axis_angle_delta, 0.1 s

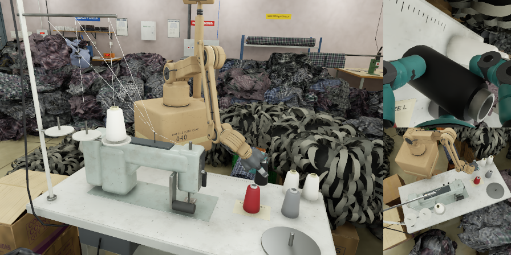R 620 68 886, 18 68 -71, 78 33 53, 54, tips 0 -36 119, 32 19 119, -33 19 119. Camera 1302 -861 1458, -75 58 -33, 60 80 3

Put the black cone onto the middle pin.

position: -0.5 -0.4 3.9; rotation: -0.93 0.28 -0.23 1.1; gripper: 3.9; thumb: 0.0 0.5 -0.1; index: -0.6 -0.4 -0.2; middle: 0.8 -0.4 -0.3
